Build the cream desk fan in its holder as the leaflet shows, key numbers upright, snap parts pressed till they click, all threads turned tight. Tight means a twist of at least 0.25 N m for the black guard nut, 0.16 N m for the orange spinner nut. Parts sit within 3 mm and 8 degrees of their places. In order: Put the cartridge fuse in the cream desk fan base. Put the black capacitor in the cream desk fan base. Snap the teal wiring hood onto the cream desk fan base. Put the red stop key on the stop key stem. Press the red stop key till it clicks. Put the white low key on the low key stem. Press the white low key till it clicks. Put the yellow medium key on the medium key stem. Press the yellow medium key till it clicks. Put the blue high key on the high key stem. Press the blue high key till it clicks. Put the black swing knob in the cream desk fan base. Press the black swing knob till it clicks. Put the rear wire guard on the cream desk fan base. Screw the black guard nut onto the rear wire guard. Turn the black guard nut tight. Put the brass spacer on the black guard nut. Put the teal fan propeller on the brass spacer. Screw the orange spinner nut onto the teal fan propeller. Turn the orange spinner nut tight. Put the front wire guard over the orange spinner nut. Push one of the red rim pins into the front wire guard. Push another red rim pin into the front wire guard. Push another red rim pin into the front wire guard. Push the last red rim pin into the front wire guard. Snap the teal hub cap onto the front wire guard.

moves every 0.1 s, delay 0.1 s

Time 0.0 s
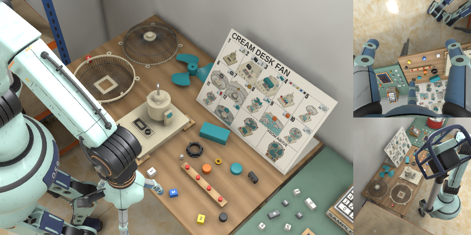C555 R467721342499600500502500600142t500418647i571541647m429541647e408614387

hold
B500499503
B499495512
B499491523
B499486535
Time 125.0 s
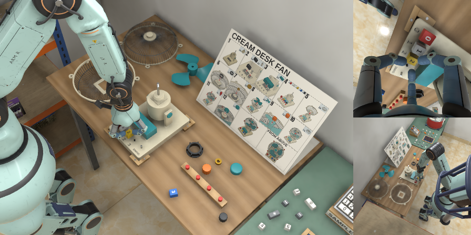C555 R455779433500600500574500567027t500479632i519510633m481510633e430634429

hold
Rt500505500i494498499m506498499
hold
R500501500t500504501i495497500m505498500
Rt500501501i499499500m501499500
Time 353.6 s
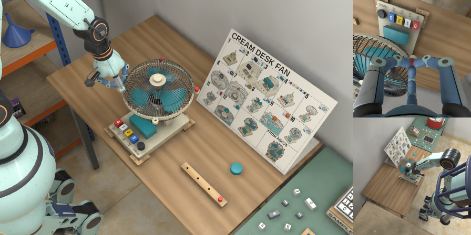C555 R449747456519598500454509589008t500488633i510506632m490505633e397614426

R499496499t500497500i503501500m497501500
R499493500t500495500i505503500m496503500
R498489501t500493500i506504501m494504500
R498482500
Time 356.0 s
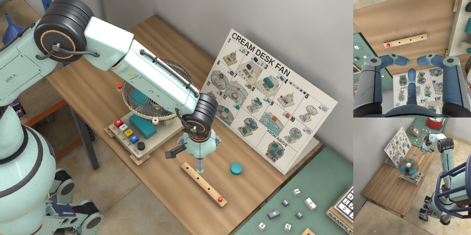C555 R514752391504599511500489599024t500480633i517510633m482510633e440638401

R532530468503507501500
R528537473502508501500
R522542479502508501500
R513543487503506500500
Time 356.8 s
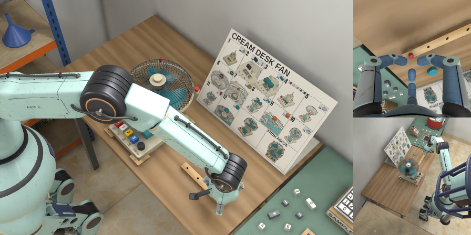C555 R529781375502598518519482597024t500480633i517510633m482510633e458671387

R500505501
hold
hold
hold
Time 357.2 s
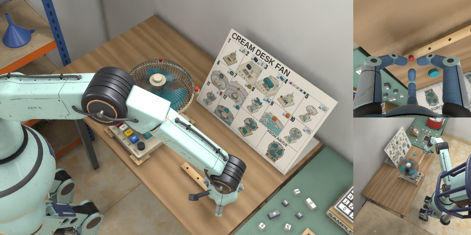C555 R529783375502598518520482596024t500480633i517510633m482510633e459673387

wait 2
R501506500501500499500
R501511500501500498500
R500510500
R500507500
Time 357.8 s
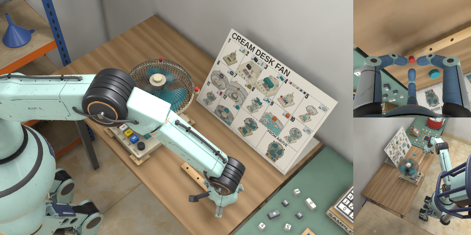C555 R529785376504598519519481596024t500480633i517510633m482510633e459674386

hold
R500502500
hold
hold
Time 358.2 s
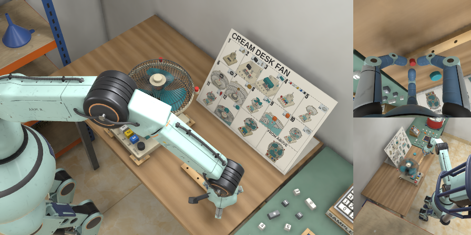C555 R529787376504598519519481596024t500480633i517510633m482510633e459675386

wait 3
Rt500505500i496497500m505498500
hold
Rt500505500i495497500m505497500
Rt500504500i495498500m505497499
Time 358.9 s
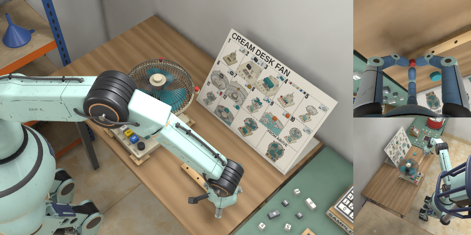C555 R529787376504598519519481596016t500484633i514508633m486508633e459675386

Rt500504500i495498500m505497500
Rt500504500i495497500m505497500
Rt500504500i500500499m500500499
R500501500t500500499i498499498m502499498
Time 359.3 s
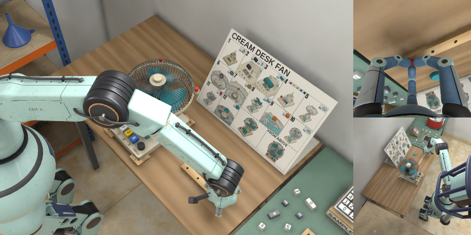C555 R529787376504598519519481596008t500489633i511506634m489506634e459675386

Rt500502498i495497496m505497496
Rt500503497i492495495m508496495
R500494500
R500482500
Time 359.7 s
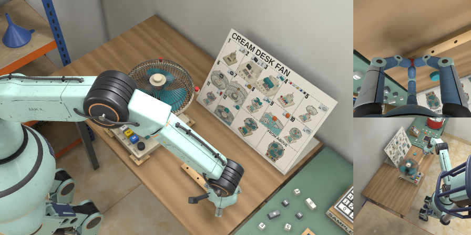C555 R529787376504598519519481596008t500489632i511506633m489505633e459675386

R500468500i493496495
R500456500500499500500
R499449502500498501500
R498446505500498501500
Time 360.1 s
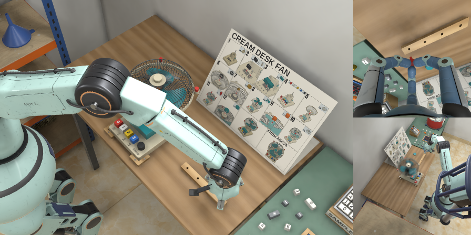C555 R529771376504598519518481596008t500489632i511506633m489505633e457667387

R497446510500498500500
R496447516500497500500
R494453525
R491460534501498501500
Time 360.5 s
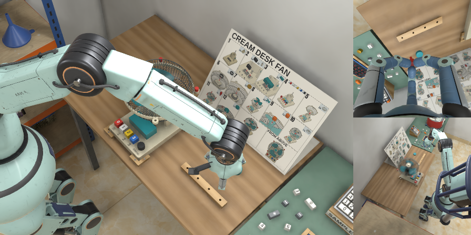C555 R528748381504598519515481597008t500489632i511506633m489505633e450653391

R488468543501497501500
R485478548
R480483548500498501500
R474484545
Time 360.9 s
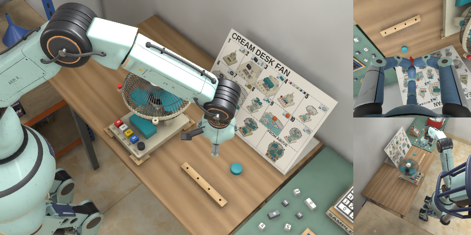C555 R521735403503598519512481597008t500489632i511506633m489505633e440638403

R466485540500498500500
R459485532500498500500
R453485525501497501500
R450487518
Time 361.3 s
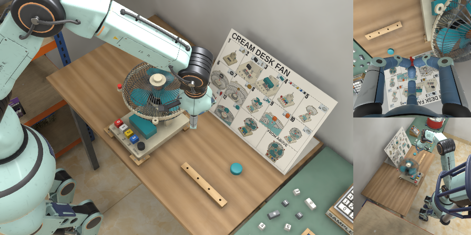C555 R506729416503598519509481598008t500489632i511506633m489505633e429628410

R449494514500498501500
R449504512500498501500
R458517508500498501500
R476531505500498501500
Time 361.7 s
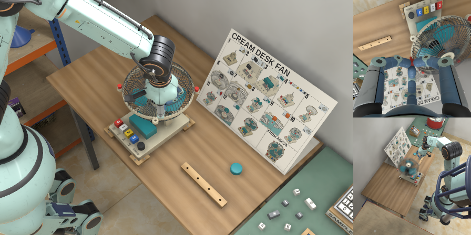C555 R484728422502598519507481598008t500489632i511506633m489505633e412618413

R489534502500498501500
R497525500
R500513500
R500506500
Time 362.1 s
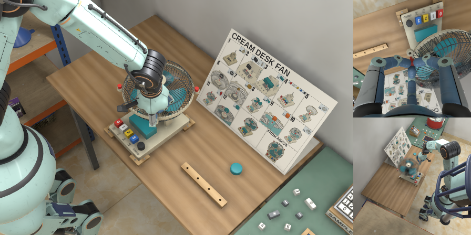C555 R479740423501598519505481598008t500489632i511506633m489505633e414619414

R500503500
hold
hold
Ri492497495m508498496
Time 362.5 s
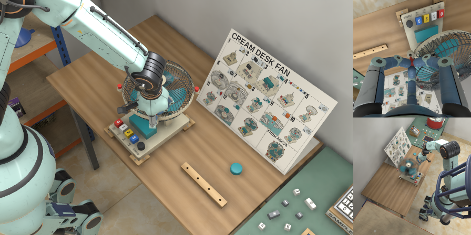C555 R479741423501598519505481598008t500489632i511506633m489505633e416620414

hold
hold
R500501500t500504497i491496494m510497494
R500502500t500505497m510497493
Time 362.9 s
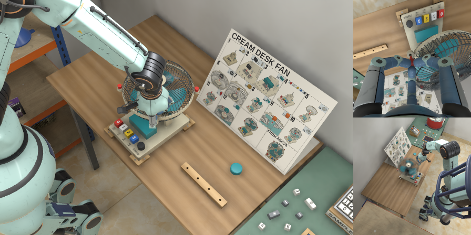C555 R479741423501598519505481598008t500489632i511506633m489505634e415620414

R500503501
R500504501
R500504500
R500504500
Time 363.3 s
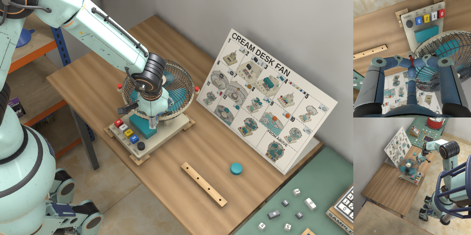C555 R479743423501598519505481598008t500489632i511506634m489505634e416620414

R501505500
R501506500
R500505500
R500506500
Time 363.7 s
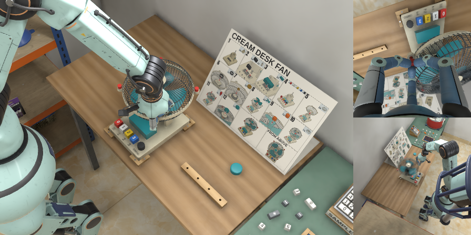C555 R479745423501598519505481598008t500489632i510507633m489506634e418621414

R500507500
R500506500
R499507500
R500508500
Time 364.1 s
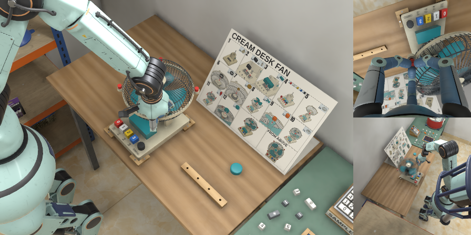C555 R479746423501598519505481598008t500490631i510507633m489506633e419622414

R500508500t500503499i492494495
R500509500
R500508501
R501509501t500504497i491494494m509495494
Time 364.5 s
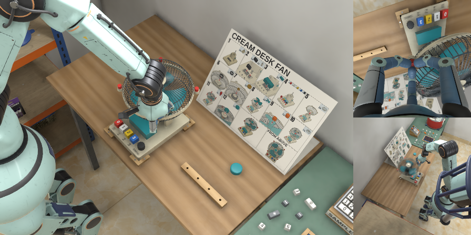C555 R479747423501598520504480598008t500489632i511507633m489506633e420622414

R501510501
R501512501
R501513501
R501500500500500500500
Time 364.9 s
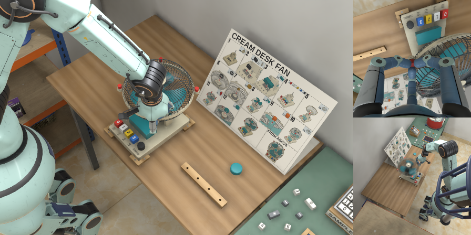C555 R479748423501598520504480598008t500489631i511507632m489506632e420622414

R501500501
R501501501499501500500
hold
R501502500
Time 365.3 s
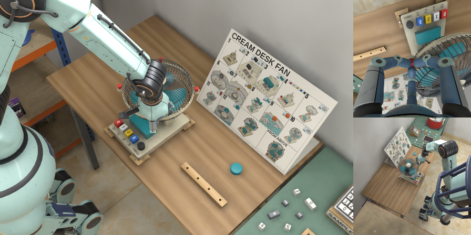C555 R479747423500598520504480598008t500489631i511506633m489505633e420622414

hold
Rt500504498i493496496m507497496
R500501500t500501500i498499499m502499499
R500500500t500499500i501501500m499501500
R501498500499500500500t500496500i503502500m497502500
R501496500t500494500i506503500m494503500
R500493499t500483502i515508500m485509500
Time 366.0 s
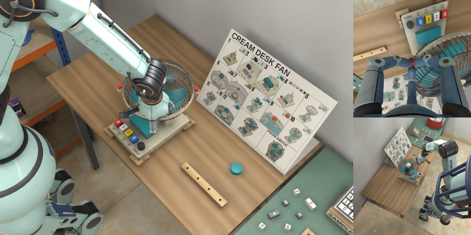C555 R479747423500598519505481598012t500486632i512507633m487507633e419622414

R500489498t500481503i516509502m484510502
R503484498
R509482497499499500500
R524490493498496500500
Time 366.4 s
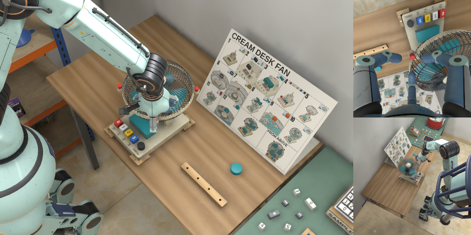C555 R480741423501598519504481598049t500467634i528516634m472516634e417620414

R539500489498495500500
R547508487497494500500
R548513487497494500500
R547515487497494499500
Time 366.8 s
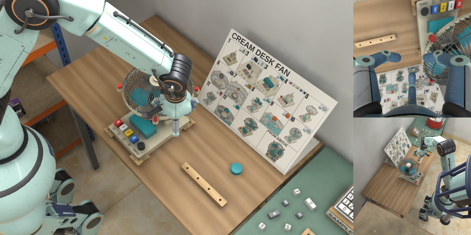C555 R497742418499599515496485599052t500466635i529517635m471517635e426626412

R547516487496494499500
R547517487496494498500
R546519487497494498500
R545521487497495498500
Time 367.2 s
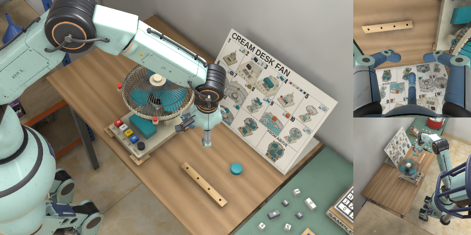C555 R517749412498599510487490599052t500466635i529517635m471517635e442640410

R544524487497494499500
R541527489497494498500
R538532490497494498500
R531538492497494498500
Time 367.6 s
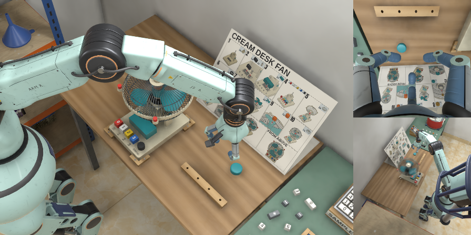C555 R536759407498600505479494598052t500466635i529517635m471517635e455661408

R523543494497494498500
R513542498497495498500
R505537500497496498500
R501526501498497498500
